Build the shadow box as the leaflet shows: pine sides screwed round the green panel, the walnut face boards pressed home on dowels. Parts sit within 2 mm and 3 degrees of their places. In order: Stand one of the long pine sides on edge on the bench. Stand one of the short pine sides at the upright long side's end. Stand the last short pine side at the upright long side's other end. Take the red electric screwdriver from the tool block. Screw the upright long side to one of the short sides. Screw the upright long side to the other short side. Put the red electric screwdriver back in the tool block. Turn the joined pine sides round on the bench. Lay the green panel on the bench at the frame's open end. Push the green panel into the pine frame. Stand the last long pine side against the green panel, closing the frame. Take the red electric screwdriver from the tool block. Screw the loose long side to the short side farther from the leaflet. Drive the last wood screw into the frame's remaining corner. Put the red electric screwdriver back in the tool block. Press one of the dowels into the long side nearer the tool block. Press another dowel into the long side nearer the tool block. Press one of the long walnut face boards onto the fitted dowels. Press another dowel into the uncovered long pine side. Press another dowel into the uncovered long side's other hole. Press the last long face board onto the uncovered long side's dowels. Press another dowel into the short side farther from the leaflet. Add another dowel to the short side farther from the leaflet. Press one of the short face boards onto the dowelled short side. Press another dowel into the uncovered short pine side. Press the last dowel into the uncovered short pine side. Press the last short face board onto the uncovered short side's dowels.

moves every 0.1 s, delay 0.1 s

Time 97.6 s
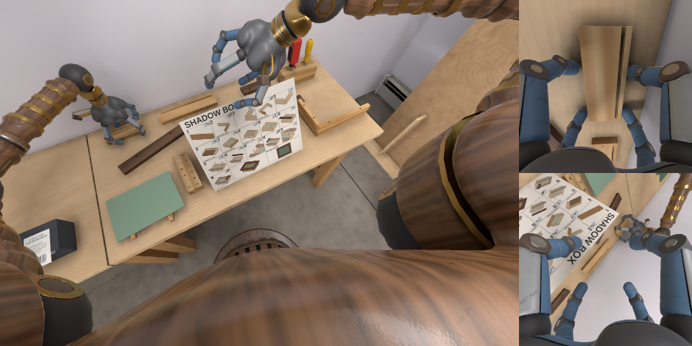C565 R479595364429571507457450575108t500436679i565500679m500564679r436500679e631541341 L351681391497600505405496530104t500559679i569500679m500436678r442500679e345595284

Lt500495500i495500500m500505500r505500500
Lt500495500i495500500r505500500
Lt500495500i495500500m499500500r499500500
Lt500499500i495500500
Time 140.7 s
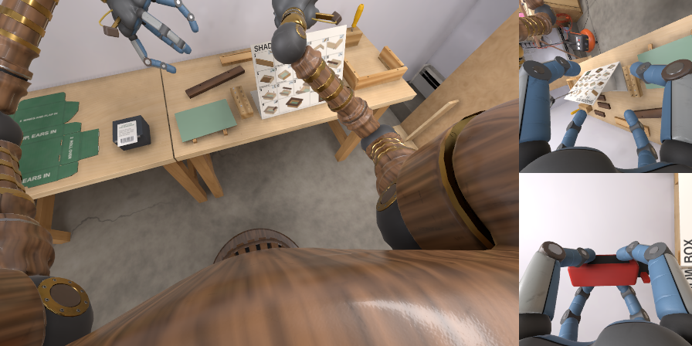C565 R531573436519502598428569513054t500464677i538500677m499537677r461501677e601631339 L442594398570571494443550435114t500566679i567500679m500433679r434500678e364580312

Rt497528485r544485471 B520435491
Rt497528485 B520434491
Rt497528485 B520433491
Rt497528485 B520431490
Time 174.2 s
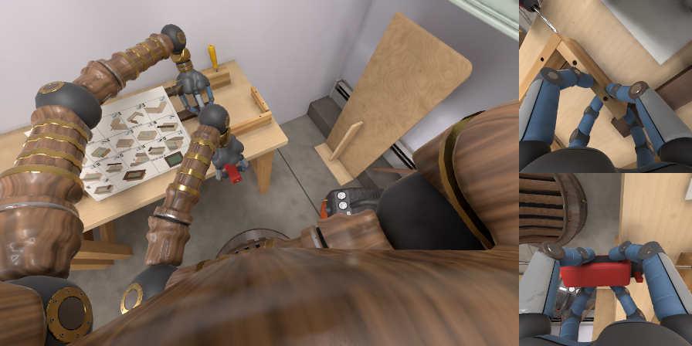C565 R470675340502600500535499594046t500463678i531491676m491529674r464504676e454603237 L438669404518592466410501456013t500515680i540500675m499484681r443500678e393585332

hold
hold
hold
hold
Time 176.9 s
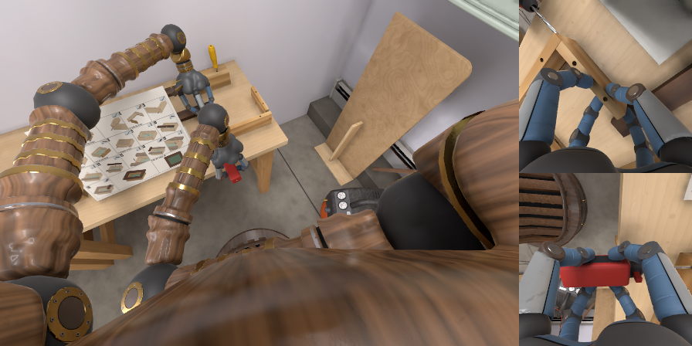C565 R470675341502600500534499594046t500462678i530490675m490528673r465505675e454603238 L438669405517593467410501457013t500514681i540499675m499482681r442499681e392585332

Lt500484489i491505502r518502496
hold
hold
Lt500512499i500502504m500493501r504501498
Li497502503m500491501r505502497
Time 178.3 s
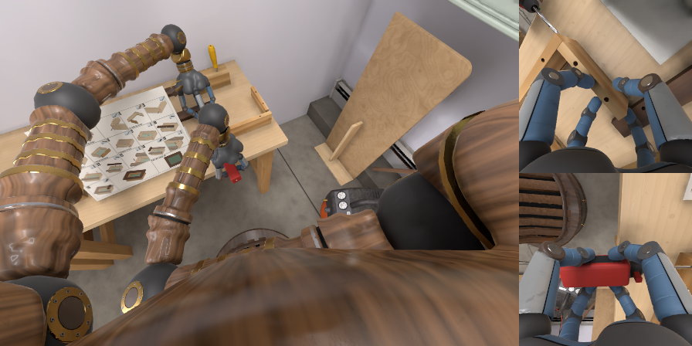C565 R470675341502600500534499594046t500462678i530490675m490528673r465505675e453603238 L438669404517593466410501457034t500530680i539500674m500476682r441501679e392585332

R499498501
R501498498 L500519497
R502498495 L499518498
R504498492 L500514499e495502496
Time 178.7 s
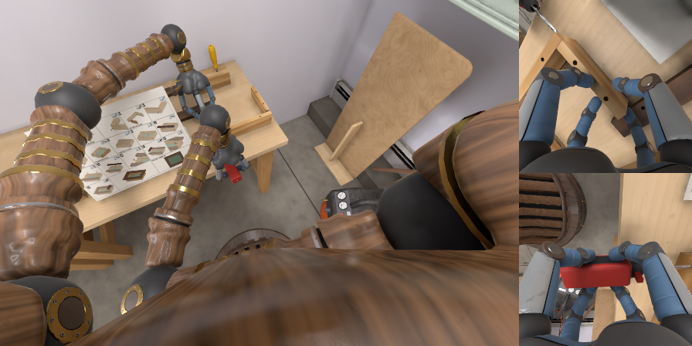C565 R471675339500600501535499594046t500464677i530491675m491530674r466507675e454603236 L438669404518592466410501457034t500530680i541500675m500476682r443501679e393585332

R505498489t500529484i464508475m509463476r538492477 L501509500e495499497
R506499488 L501503500e495497499
R507499487 L500496500
R507499487 L499487501t500499500i501498501m500501500r498498500
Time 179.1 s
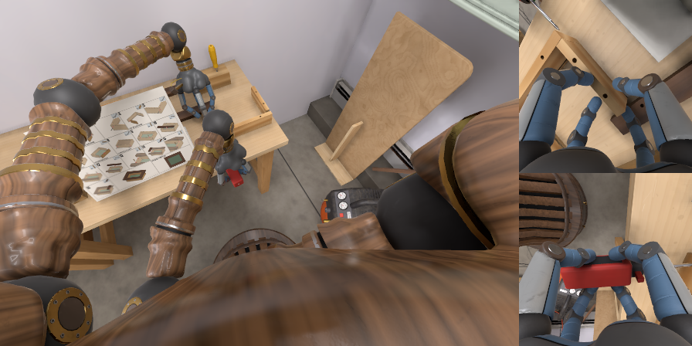C565 R473675335499600501534499594045t500464676i530491675m492530674r467508675e456603231 L439668405517593466410500457034t500530680i541502679m500476682r447501679e394583332

R507499487 L499477501i507495502r494497501
R506499489 L500470501i508497502
R505499492i463510474m507463475r537490477 L501471500t500499499i503500500m500498498r497500500
L501483499t500499499m500495499r501501500
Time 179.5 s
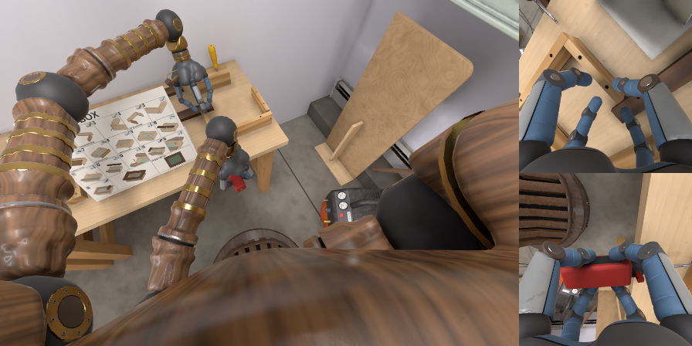C565 R475675330499600502535499594045t500464676i530491675m492530674r467508675e458603226 L438659406515594469410500457033t500529680i543499680m500477682r444499679e390579331

Lt500499499m500495499
L501500500m500497499
R501499499
Lm500500499
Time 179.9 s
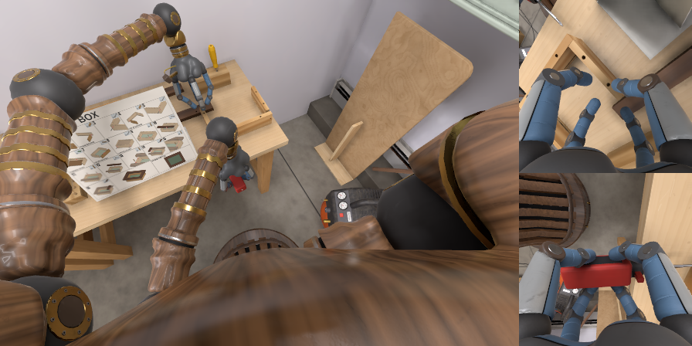C565 R475675329499600501534499594046t500464676i530491675m492530674r467508675e458603225 L438656406515594469410500457035t500528679i543500679m500473680r445500679e390577331

Li499500500
R503499497500500499500 L501499499
R505499493499500498500 L501499499
R505499494499500498500m506463475r537489477
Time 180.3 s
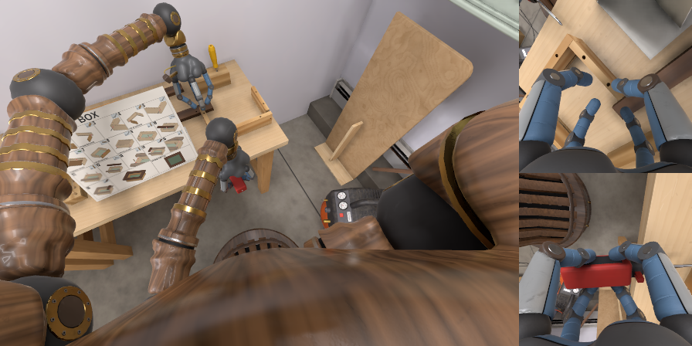C565 R476675328501600501534499594046t500464676i530491675m492530674r467508675e458603224 L438656406515594469410500457035t500527679i542500679m500473679r445500679e390577331

hold
R501499499
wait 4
Rt500528485i463511474m506462474 L502500499
hold
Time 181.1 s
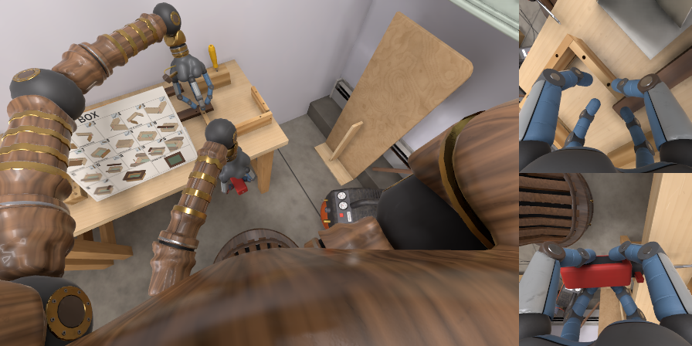C565 R477675327502600500534499594046t500464677i530491675m491530674r466508675e458603224 L438656406515594469410500457035t500527679i542500679m500473679r445500679e390577331

hold
R502485498 L501486499t500499500i499500500m500502500r501500500
R503470498501500500500 L500471499t500496500i493500500m500503500r507500500
R503458504503501500500 L496458498i488500500r512500500
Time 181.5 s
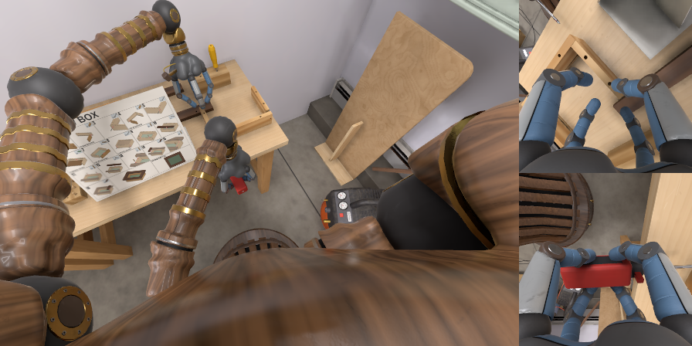C565 R477671327502600500534499594046t500464677i530491675m491530674r466507675e458602223 L438652405515594469410500457034t500527679i541500679m500474679r446500679e390576330

R503453513506502501500 L492452498i488500500r512500500e494475499
R502456526510504501500 L484451498i488500500r513500500e492472498
R501464536512505501500 L478454497i494500500r513500500e490476495
R500470542514505501500 L474456496i495500500r513500500e489479495
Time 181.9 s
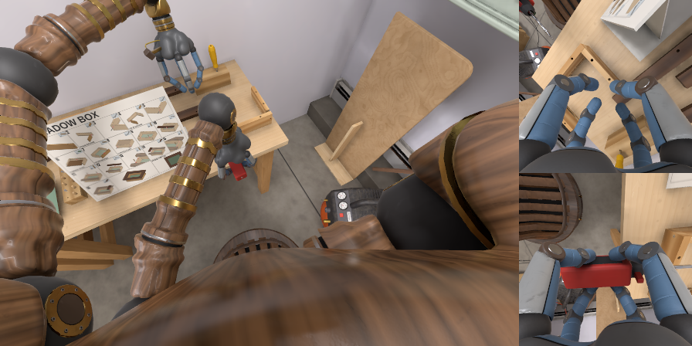C565 R477651338501599514539487591046t500464677i530491675m491530674r466507675e454596228 L431630405515594470410500457028t500524679i526500679m500476679r463500679e383563329

R500472544515505501500 L471458495500500501500r513500500e489479494
R499474544515505501500t501528485i463511474m505462474r537488477 L469461491501500501500t500496498i493500497m500506497r504500497e484472489
R498476545516505501500 L467463486502500501500t500501500i499500500m500500499r506500500e478468483
R495478545518504500500 L465468478503500502500t500501500m500499500r503500500e471474477
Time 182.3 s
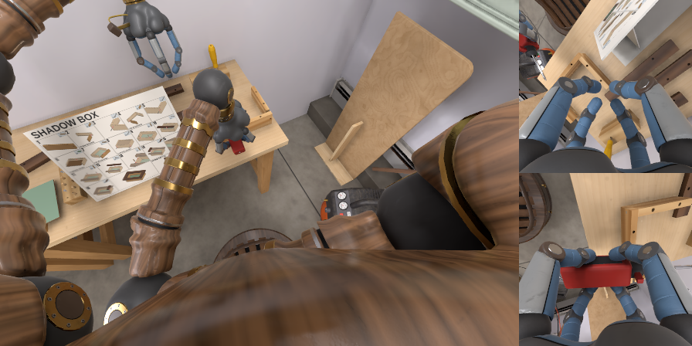C565 R477639359502594535546468583045t500464677i530491675m490529674r466507675e453598235 L417612401514595471410500457024t500522678i522500678m500479677r473500678e374550322

R493483544519503499500 L465475472504500502500e465483470
R488496536519499497500 L465482466505500502500e461490464
R485507529518496494500 L466488462506500503500e460492459
R489508527517493492500 L468493459506500504500e462495456
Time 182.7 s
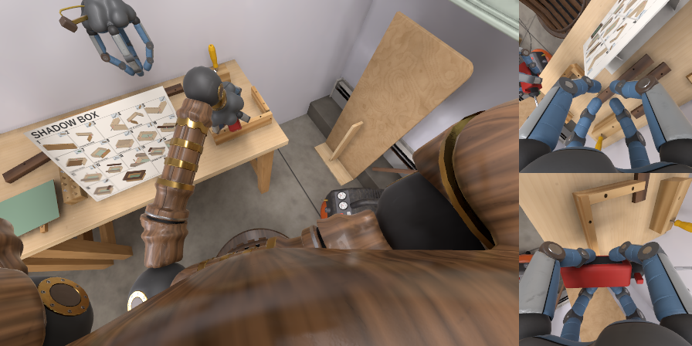C565 R472637377506581558544445571045t500464677i530492675m490529674r466507675e458610236 L401604388510597480410500457028t500523679i523500679m500477678r476500679e356544305

R495505529516492491500 L470496458506500504500e464495451
R501501534515492491500 L472498457507500503500e467496450
R503497537515491491500 L473499456506500503500e470498448
R505495539515491491500 L475499454505500503500
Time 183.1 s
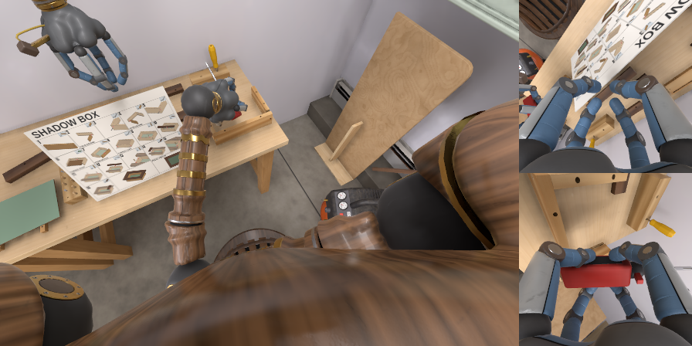C565 R471636393509565575526425561045t500464677i530491675m490529674r466507675e466626241 L387604370505599491410500457028t500523679i523500679m500477678r476500679e341541282

R507493540515491491500 L478499453505500502500
R508492541515491490500e520530527 L482499451504500502500e480502446
R509491541515491490500e522528528 L485499450503500502500e484500446
R510491541515491491500 L489499449502500501500e488501448
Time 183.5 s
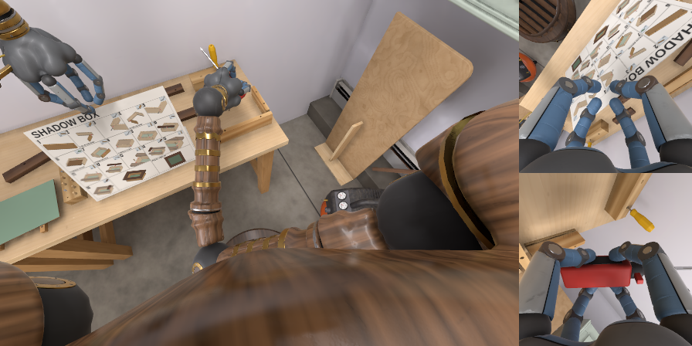C565 R474633412507546588507411546045t500464677i530491675m490529674r466507675e475639253 L378604349501600499410500457028t500523679i523500679m500477678r476500679e332541257

R512491540515492491500 L493499448501500501500e490503447
R512492538515492490500 L496499447e494504451
R513492535515492489500t501528486m507462473r538489476 L499499449e496504452
R515492533515493490500 L501499457e498504460
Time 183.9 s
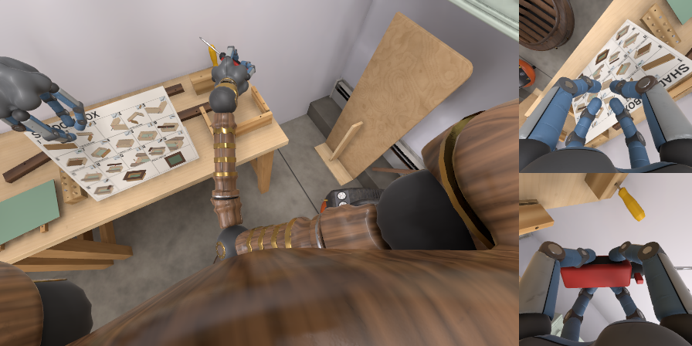C565 R478628429502526597488404526045t500464677i530491675m490529674r466507675e487650266 L375604326499600501410500457028t500523679i523500679m500477678r476500679e329542233

R516493530516493490500 L502499467e499505470
R518494527516494489500 L501499482499500500500e500503485
R519495525515494489500 Le500501498
R520495523515495489500 L501499500
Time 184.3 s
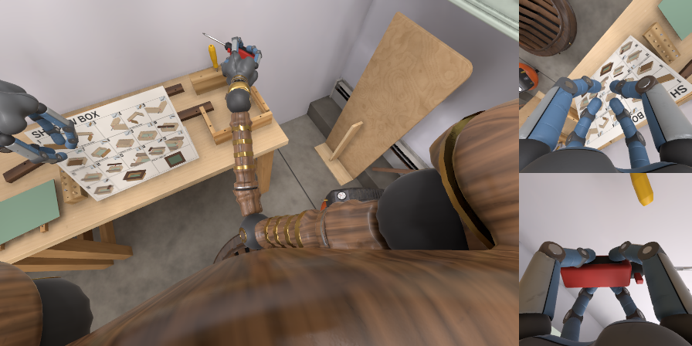C565 R484624442496504600471404503045t500464677i530491675m490529673r466507675e503659276 L375604317499600501410500457028t500523679i523500679m500477678r476500679e328543225

R520496519515496490500
R513497509510497494500
hold
R502498498 L501499498
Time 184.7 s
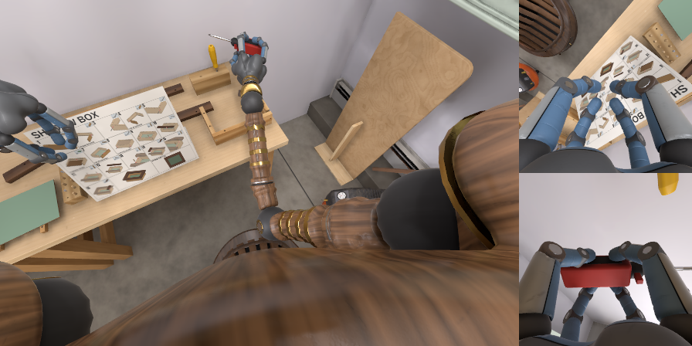C565 R489623447492491599462408489045t500464677i530491675m490529673r466507675e512663280 L374604317500600500410500457028t500523679i523500679m500477678r476500679e328543224

hold
hold
hold
R503499499
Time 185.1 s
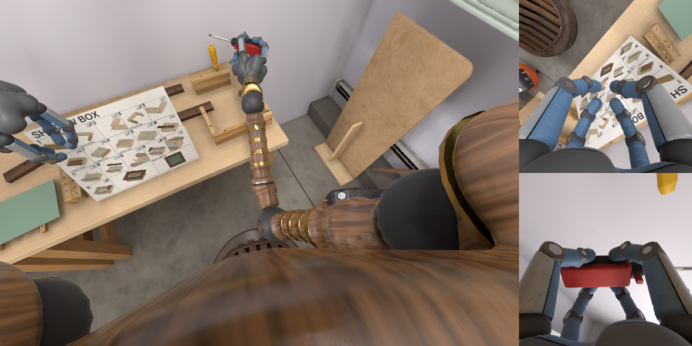C565 R489623447492491599462408488045t500464677i530491675m490529673r466507675e513663280 L374604317500600500410500457028t500523679i523500679m500477678r476500679e328543225

R503499499 L502498500
hold
hold
hold
R510497505507499495500
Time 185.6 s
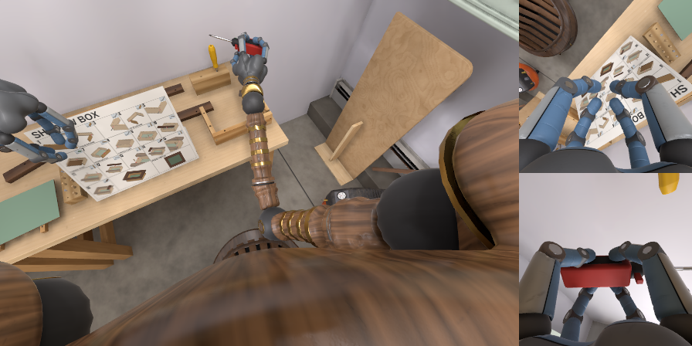C565 R489623447492491599462408488045t500464677i530491675m490529673r466507675e513663280 L375604317500600500410500457028t500523679i523500679m500477678r476500679e328543225

R519495511513498490500 L502499499
R522495511513498490500
R518494508512498491500
R514492505511498492500t501528486i464510475r538488476
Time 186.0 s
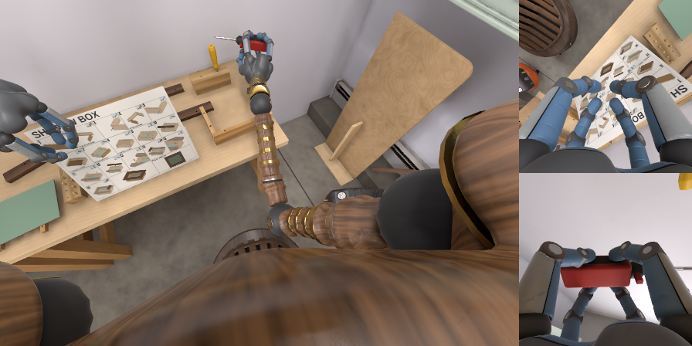C565 R495621451488479597453415475045t500464677i530491675m490529673r466507675e522666284 L375604317500600500410500457028t500523679i523500679m500477678r476500679e328543225

R510491503508499493500
R507490503507499494500
R505489503506499494500
R506489503506500494500
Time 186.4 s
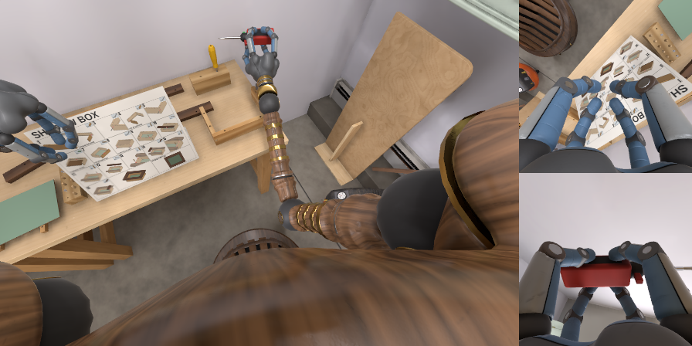C565 R499617454483467593443426463045t500463677i530491675m490529673r466506675e533667290 L375604317500600500410500457028t500523679i523500679m500477678r476500679e328543225

R503485502506500493500
R500480502506499493500
R499477502506499492500
R497474501506500491500
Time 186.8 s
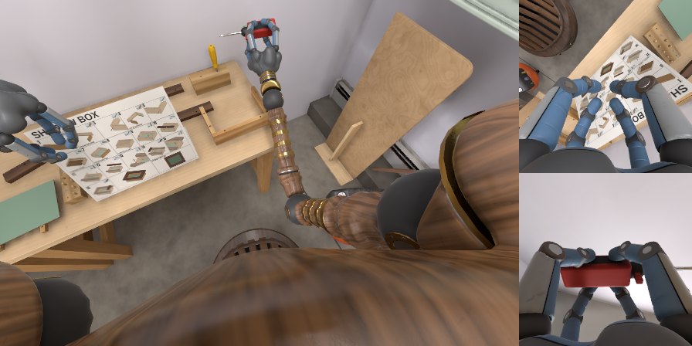C565 R499611455479461590437435458045t500463677i530491675m490529673r466506675e537667294 L375604317500600500410500457028t500523679i523500679m500477678r476500679e328543225

R490465501506500490500
R482454500506500489500
R478449499505501489500e507490529
R476450497503501489500e501488528
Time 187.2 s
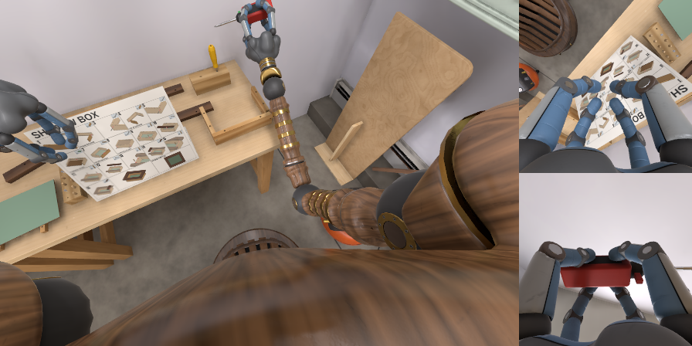C565 R493594456473457586426452453045t500463677i530491675m490529673r466506675e544664306 L374604317500600500410500457028t500523679i523500679m500477678r476500679e328543225

R473451495501502490500e499486528
R474451494501503490500e498485530
R474453492501503487500e498483531
R474457490501503485500
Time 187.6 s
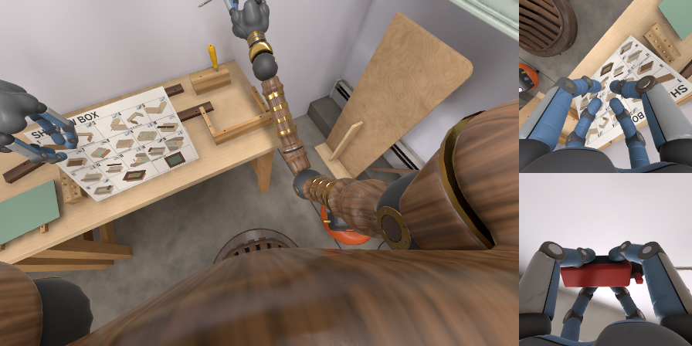C565 R483575454470460586419463454046t500463677i530491675m490529673r466506675e544659315 L374604317500600500410500457028t500523679i523500679m500477678r476500679e328543225

R476463488501504483500
R480471487500504482500
R484479486500504482500
R487486486500504482500
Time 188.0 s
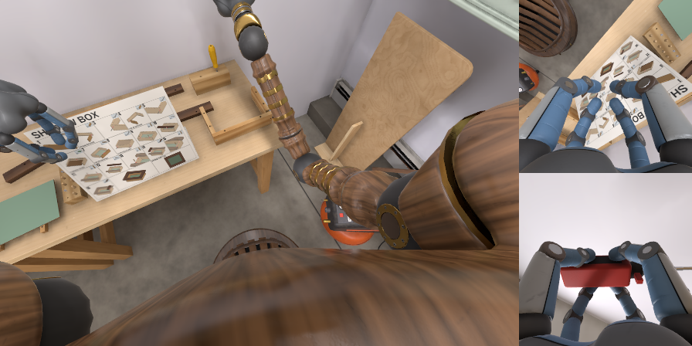C565 R470559449465469588409489460046t500464677i530491675m490529673r466506675e544651328 L375604317500600500410500457028t500523679i523500679m500477678r476500679e328543224

R489492485500504482500
R492496485500505482500
R495500484500505483500
R496503484499504483500
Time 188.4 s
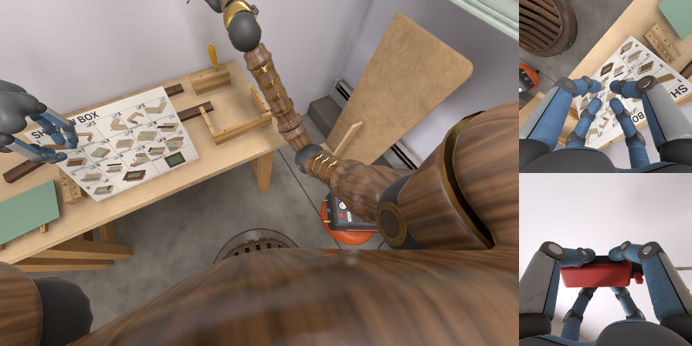C565 R465557443465479591407515467046t500464677i530491675m490529673r466506675e545647333 L375604317500600500410500457028t500523679i523500679m500477678r476500679e328543224

R497506484499504482500
R498509484499505482500
R498510484500505482500
R498510484500505482500
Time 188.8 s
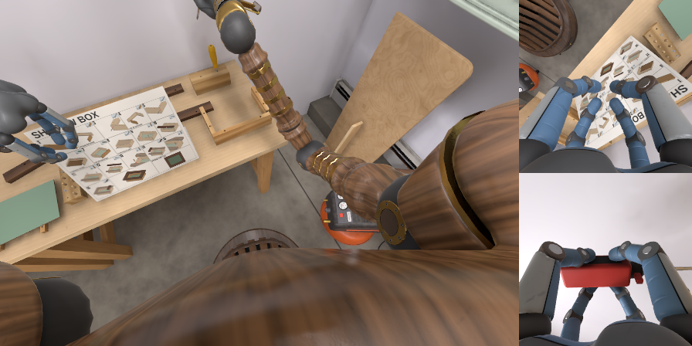C565 R464562436467490594412540474046t500464677i530491675m490529673r466507675e546646334 L375604317500600500410500457028t500523679i523500679m500477678r476500679e328543225

R498510484499505482500
R498509485499505483500
R498507487499504486500
R500505490499503490500
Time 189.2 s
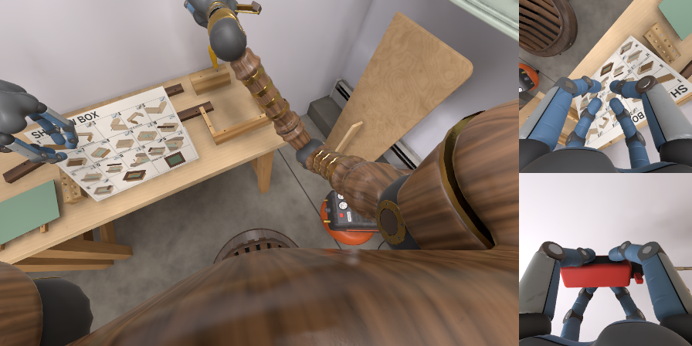C565 R462566430472498596423560479046t500464677i530491675m490529673r466507675e546645335 L375604317500600500410500457028t500523679i523500679m500477678r476500679e328543225

R501503494500501495500
R502500498500500498500
hold
hold
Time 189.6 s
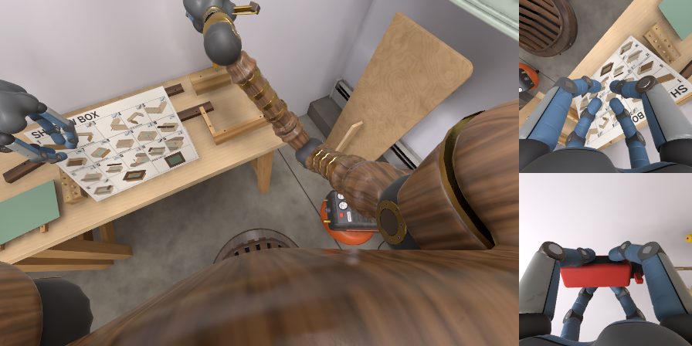C565 R462568428474501597429567480046t500464677i530491675m490529673r466507675e545645336 L375604317500600500410500457028t500523679i523500679m500477678r476500679e328543225

hold
hold
R500498498 L501499498
hold
hold
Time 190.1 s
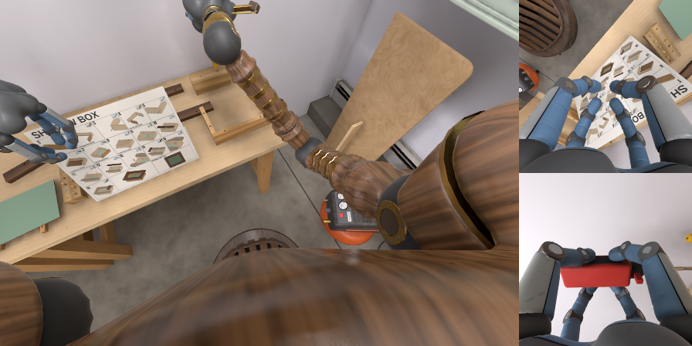C565 R462568428474501597429567480046t500464677i530491675m490529673r466507675e545645336 L374604317500600500410500457028t500523679i523500679m500477678r476500679e328543224

R502498499
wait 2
B500500503
B500500511
B500500522
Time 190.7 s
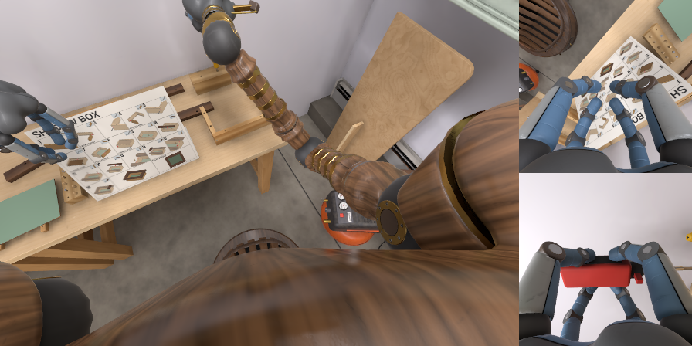C565 R462568428474502597429567480046t500464677i530491675m490529673r466507675e545645336 L374604317500600500410500457028t500523679i523500679m500477678r476500679e328543225

B500500532
R500498498 B500500542
Rt501528485m507463474r538488475 B500500551
B500500559
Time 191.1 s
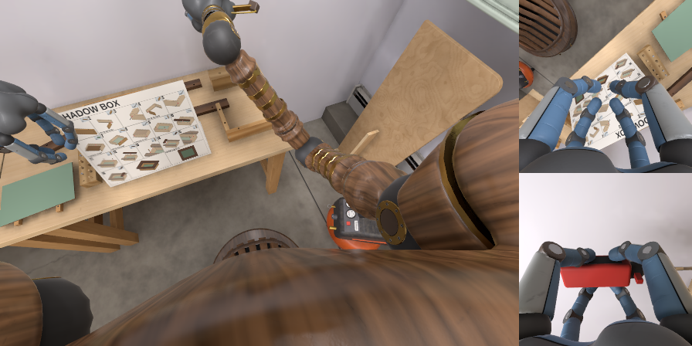C565 R461568428474501597429567480046t500464677i530491675m490529673r466507675e545644336 L374604317500600500410499457028t500523679i523500679m500477678r476500679e328543224

B500500566
B500500571
B500500575
B500500577
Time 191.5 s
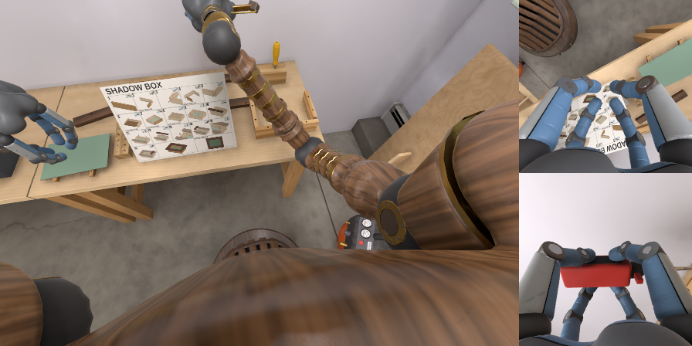C565 R462568428474502597429567480046t500464677i530491675m490529673r466507675e545644336 L374604317500600500410500457028t500523679i523500679m500477678r476500679e328543224

B500500578
B500500577
B499500574
Rt501528486 B499500570
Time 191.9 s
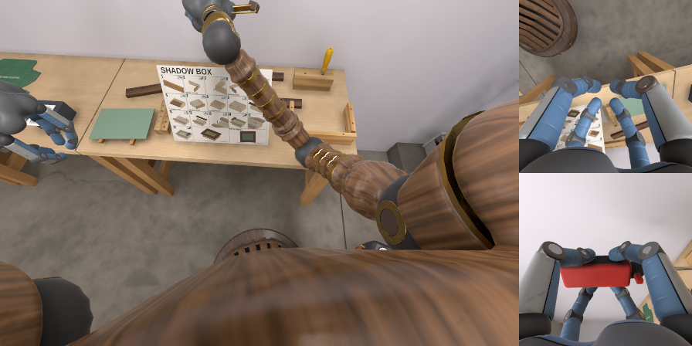C565 R462568428474502597429567480046t500464677i530491675m490529673r466507675e545644336 L375604317500600500410500457028t500523679i523500679m500477678r476500679e328543224

Rt501528486 B500500565
Rt501528486 B500500559
Rt501528486 B500500550
Rt501528486 B500500541
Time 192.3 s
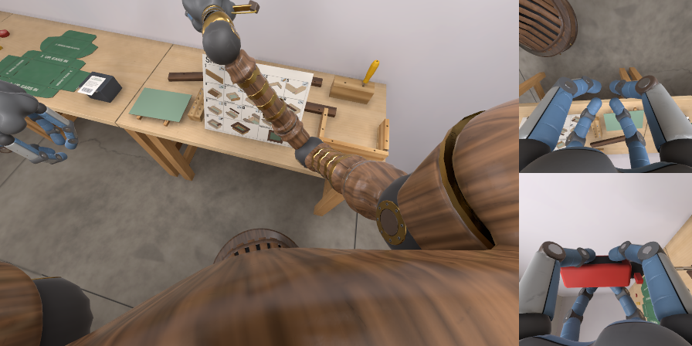C565 R462568428474502597429567480046t500464677i530491675m490529673r466507675e547644335 L375604317500600500410500457028t500523679i523500679m500477678r476500679e328543228

Rt501528486 L502499499500500500500 B500500531
Rt501528486 B500500521
Rt501528486 B500500510
Rt501528486
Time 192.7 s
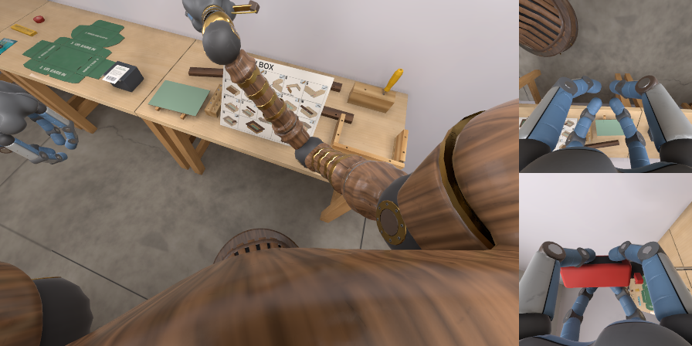C565 R462568428474501597429567480046t500464677i530491675m490529673r466507675e545645336 L375604317500600500410500457028t500523679i523500679m500477678r476500679e328543224

Rt501528486
Rt501528486
Rt501528486
Rt501528486
